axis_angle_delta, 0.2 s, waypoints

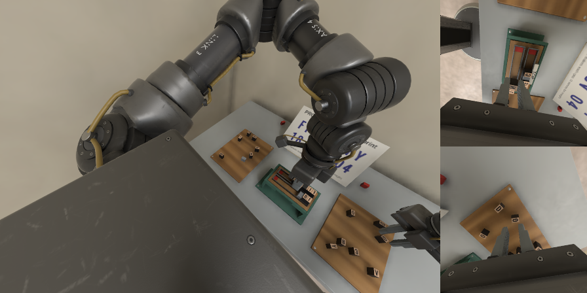R 491 -224 66, 0 0 -100, -30 -95 0, 21. L 382 36 141, 0 -11 -99, 100 2 -1, 17. Base. Camera 98 55 550, 38 45 -81, 77 -64 0

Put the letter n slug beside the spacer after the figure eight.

right position: 0.2 -0.6 -0.6; rotation: 0.00 0.00 -1.00 5.0
left position: 0.1 -0.6 -0.3; rotation: -0.02 0.02 1.00 2.5; gripper: 0.0
base: 0.0 0.0 0.0
